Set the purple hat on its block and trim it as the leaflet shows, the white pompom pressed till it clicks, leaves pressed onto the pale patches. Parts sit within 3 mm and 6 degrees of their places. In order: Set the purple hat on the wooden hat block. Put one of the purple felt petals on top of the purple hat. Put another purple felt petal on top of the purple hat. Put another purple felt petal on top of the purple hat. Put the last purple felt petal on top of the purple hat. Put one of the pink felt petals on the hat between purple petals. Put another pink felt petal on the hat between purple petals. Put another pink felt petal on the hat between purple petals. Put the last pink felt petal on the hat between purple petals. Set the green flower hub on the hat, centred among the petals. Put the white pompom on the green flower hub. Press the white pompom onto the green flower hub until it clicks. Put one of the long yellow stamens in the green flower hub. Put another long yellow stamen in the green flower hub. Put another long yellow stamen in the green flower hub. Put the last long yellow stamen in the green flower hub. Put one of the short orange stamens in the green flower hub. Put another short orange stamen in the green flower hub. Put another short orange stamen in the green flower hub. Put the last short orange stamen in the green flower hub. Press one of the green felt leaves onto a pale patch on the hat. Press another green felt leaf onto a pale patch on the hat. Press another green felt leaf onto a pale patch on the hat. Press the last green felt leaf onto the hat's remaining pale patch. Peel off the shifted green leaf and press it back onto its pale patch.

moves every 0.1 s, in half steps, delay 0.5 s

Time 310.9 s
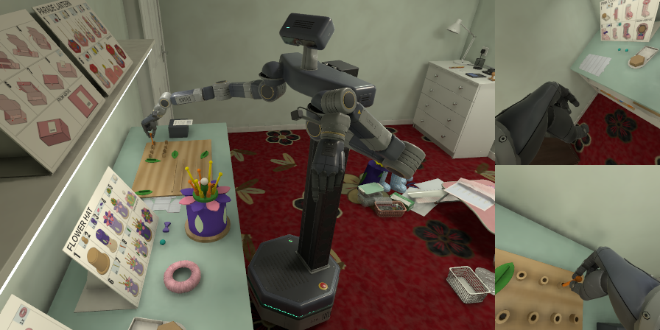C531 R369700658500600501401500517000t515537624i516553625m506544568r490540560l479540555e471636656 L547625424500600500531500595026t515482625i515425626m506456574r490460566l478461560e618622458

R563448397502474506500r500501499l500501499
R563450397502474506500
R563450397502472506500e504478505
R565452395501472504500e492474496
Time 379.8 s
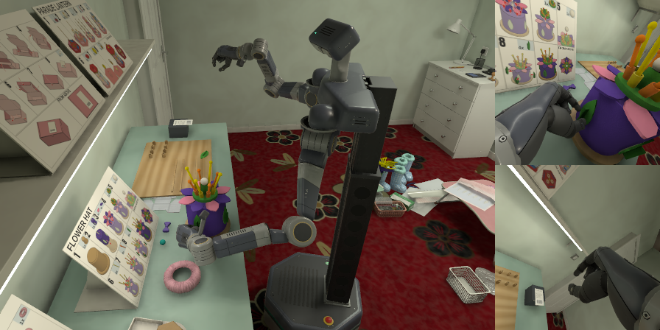C531 R469600630455581539418446518008t515530625i516563626m506544574r490541566l478539560e539629653 L454706477524553582596499472007t515468624i516438625m506457574r490460566l479461559e542677442

R529534479487492479500e533478518
R530540483486496478500e531478515
R529542486488500477500e528478511
R528542491489504475500e528476511
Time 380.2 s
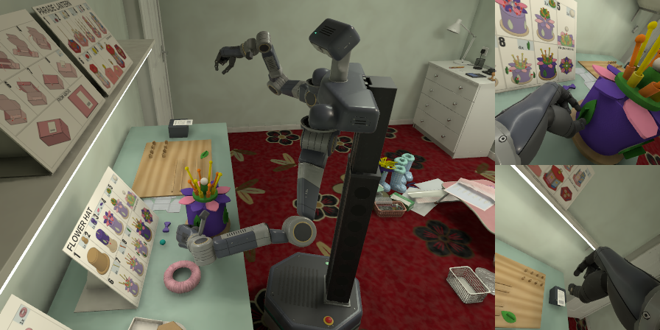C531 R472602625458588522411455510008t515530625i516563626m506544574r490541566l478539560e543626656 L454706477524553582596499472007t515468624i516438625m506457574r490460566l479461559e542677442

R528540494491506477500e530472510
R529538496492508479500e526476508
R527534500493508480500e521478505
R523528501494508485500e518484504
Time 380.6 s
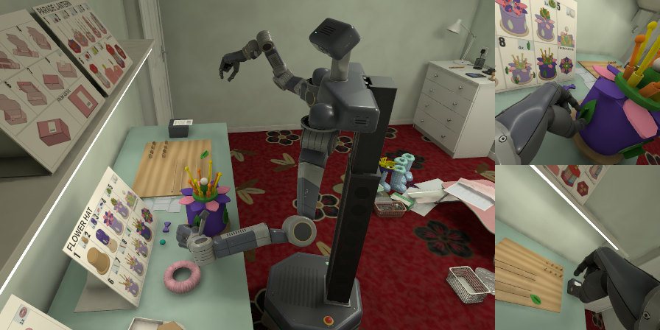C531 R479609619471595510405470508008t515530625i516563626m506544574r490541566l478539560e551622660 L454706477524553582596499472007t515468624i516438625m506457574r490460566l479461559e542676442

R518522501496506488500e515488504
R516516501497504490500e508490501
R510508500498502494500e503496500
Re500498500
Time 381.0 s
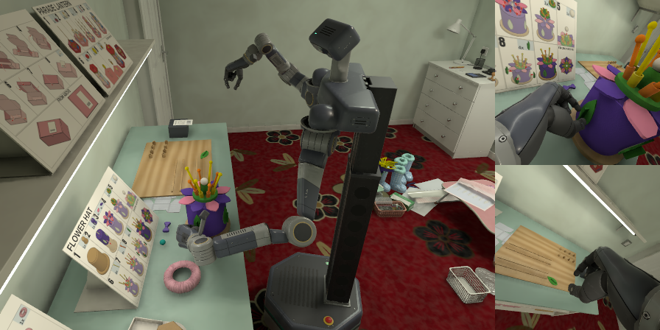C531 R486620617490599503402490515008t515530625i516563626m506544574r490541566l478539560e559615663 L454706477524553582596499472007t515468624i516438625m506457574r490460566l479461559e542676442

R503500500
hold
hold
hold
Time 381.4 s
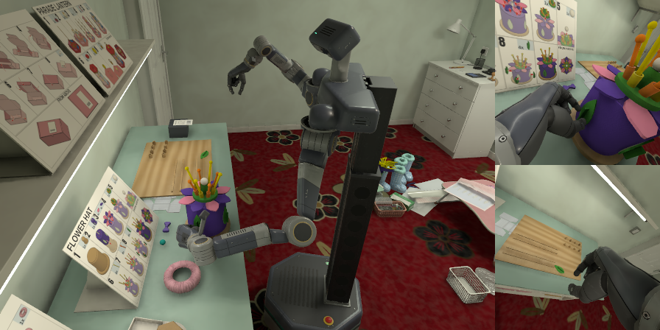C531 R490625617500600501402500519008t515530625i516563626m506544574r490541566l478539560e561613663 L454706477524553582596499472007t515468624i516438625m506457574r490460566l479461559e542677442

hold
hold
R503500498
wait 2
L500498497
L499490488
L496484478
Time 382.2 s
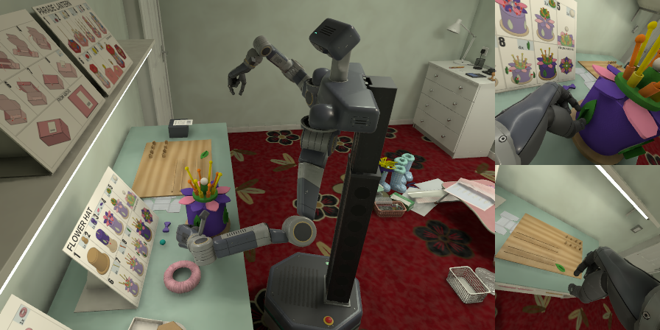C531 R490625617500600500402500519008t515530625i516563626m506544574r490541566l478539560e561613663 L454706477524553582596499472007t515468624i516438625m506457574r490460566l479461559e542676442

L493482473
L493476473498500501500
L496456468488496504500
L503432463475490506500e524476465
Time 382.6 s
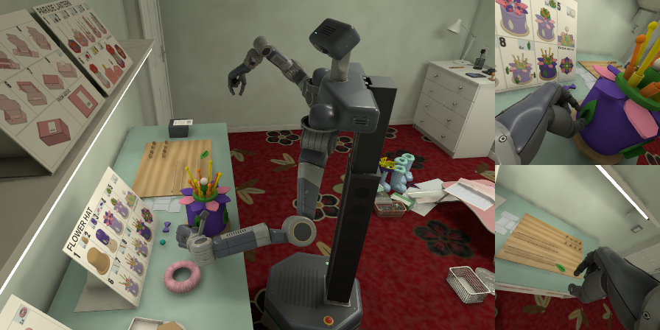C531 R490625617500600500402500519008t515530625i516563626m506544574r490541566l478539560e561613663 L454705476524553582596499472007t515468624i516438625m506457574r490460566l479461559e542676441

L511400472464488509500e536466454
L523374483455486510500e536454451
L529364496453484510500e527438448
L532362506452484508500e513420446
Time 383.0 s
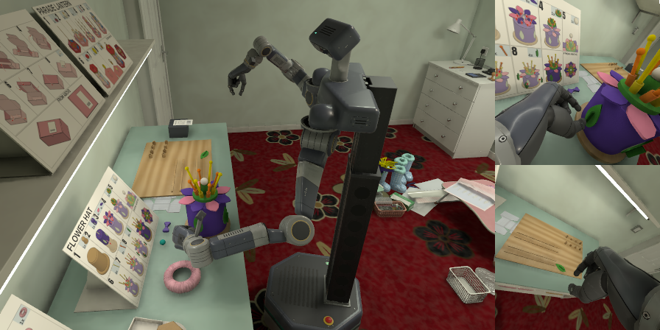C531 R490625617500600500402500519008t515530625i516563626m506544574r490541566l478539560e561613663 L452699469522556580596499473007t515469624i516438625m506457574r490460566l479461559e541672438

L532362514450484507500e495402446
L536362518451484504500e477380452
R503498500 L538364522452484503500e468360464
L538368524452486503500e457350482
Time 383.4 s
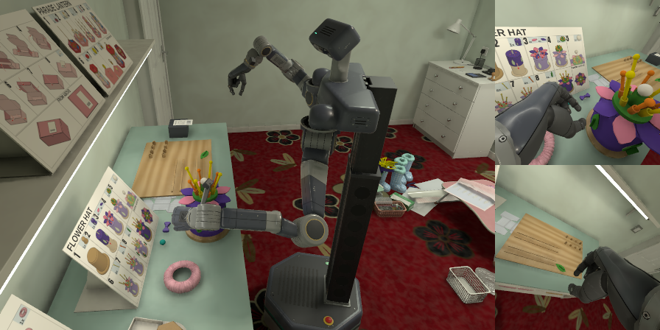C531 R490625617500600500402500519008t515530625i516563626m506544574r490541566l478539560e561613663 L455674464510580559599499485007t515469624i516438625m506457574r490460566l479461559e548662427

Re500502500 L532386524458488501500e459362498
L525412521469490498500e464388512
L515448511483494497500e482436509
L507484502494498499500
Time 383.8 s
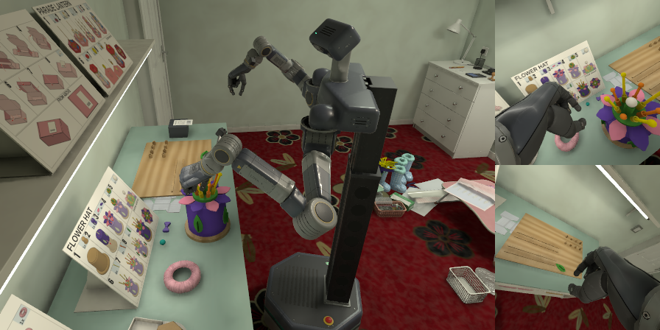C531 R490625617500600500402500519008t515530625i516563626m506544574r490541566l478539560e561613663 L461648466501596529600500496007t515469624i516438625m506457574r490460566l479461559e547644418

hold
hold
hold
hold
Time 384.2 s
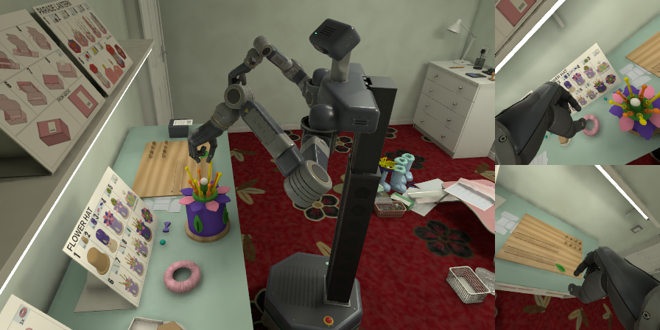C531 R490625618500600500402500519008t515530625i516563626m506544574r490541566l478539560e561613663 L468625469499600500600501506007t515469624i516438625m506457574r490460566l479461559e539612417

R488526507504502499500i500501500
R469556512509504498500 L503498500
R455580516513504498500
R445594520516504495500e475524493
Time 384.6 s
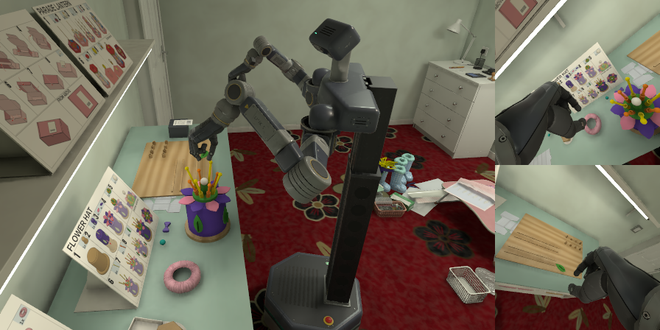C531 R490625617500600500402500519008t515530625i516563626m506544574r490541566l478539560e561613663 L468625469500600500600500506007t515469624i516438625m506457574r490460566l479461559e539611417

R441600521519504496500e471524491 Le498498501
R442602523518504497500e466528488 Le498498501
R444602521518504497500e464530484
R442602523519504499500e457532479
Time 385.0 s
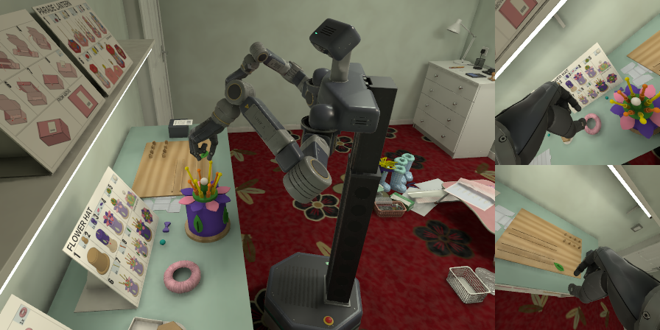C531 R485633619501600505402500521008t515530625i516564626m506544574r490541566l478539560e560615663 L468625469500600500600500506007t515469624i516438625m506457574r490460566l479461559e538611417

R442602523520504497500e455536476
R442602523519504496500e450538469
R439602522518504497500e450536465
R439602522518504497500e448536459
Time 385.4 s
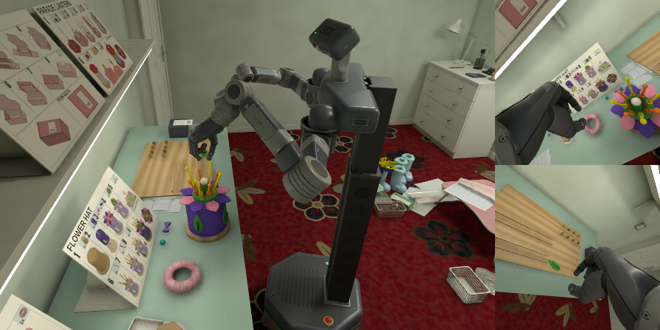C531 R472656624506598518403501524008t515530625i516564626m506544574r490541566l478539560e553621661 L468625469500600500600500506007t515469624i516438625m506457574r490460566l479461559e539611417

R442602523518504497500e448540453
R445600523518504497500e445538446
R453586520516504498500
R463564514512502499500
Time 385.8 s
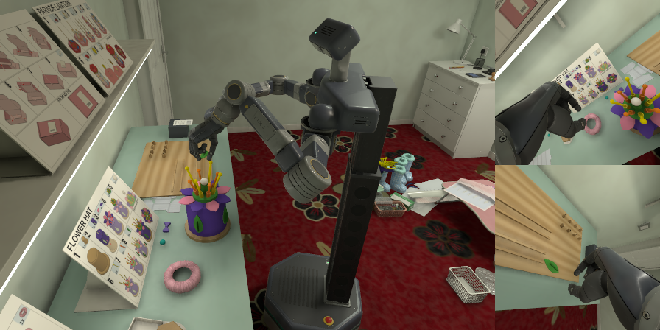C531 R457682630511594533404501528008t515530625i516564626m506544574r490541566l478539560e540631654 L468625469500600500600500506007t515469624i516438625m506457574r490460566l479461559e539611417

R482534509507502500500
R496508505
hold
hold
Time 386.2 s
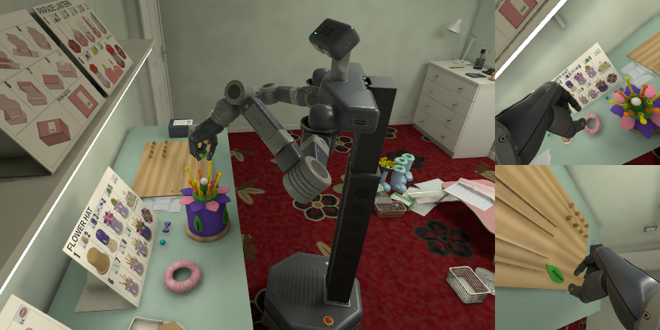C531 R445703635515588545405501531008t515530625i516564626m506544574r490541566l478539560e529639643 L468625469500600500600500506007t515469624i516438625m506457574r490460566l479461559e539611417

R503514508498500501500
R506530515
R509532518
R507526517
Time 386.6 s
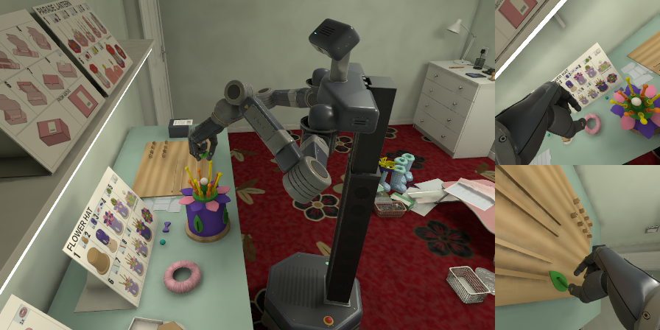C531 R442708636516586548405500532008t515530625i516564626m506544574r490541566l478539560e527641639 L468625469500600500600500506007t515469624i516438625m506457574r490460566l479461559e539611417

R508524514
R505522514t500505500i500495500
R504512509i500494500
Rt499505500i500493500
